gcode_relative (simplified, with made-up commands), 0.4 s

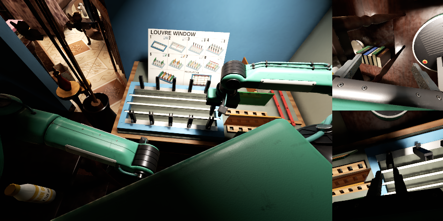R 370 -366 162, -1 1 -100, 54 84 0, 24. L 298 65 90, 16 46 -87, -66 -61 -44, 110. Base. Head -24 56. Camera 120 -31 712, 52 -23 -83, -40 -92 0

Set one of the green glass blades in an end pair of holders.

T1 G91 G1 X18.5 Y-87.7 Z7.9 A-0.4 B-0.2 C-27.8 S24.3
